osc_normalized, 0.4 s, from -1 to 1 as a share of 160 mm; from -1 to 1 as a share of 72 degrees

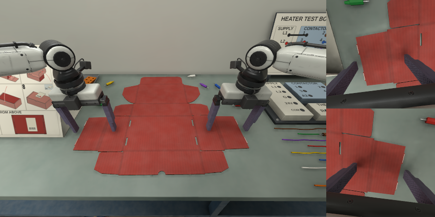R 511 -228 24, 0 4 -100, 2 -100 -4, 124. L 504 241 26, -1 -4 -100, 1 -100 4, 124. Base. Head 0 42. Camera 154 0 432, 74 0 -67, 0 -100 0

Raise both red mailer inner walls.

[-0.003, 0.002, -0.081, 0.000, 0.000, 0.000, -0.94, -0.002, 0.002, -0.094, 0.000, 0.000, 0.000, -0.94, 0.000, 0.000, 0.000, 0.000, 0.000]
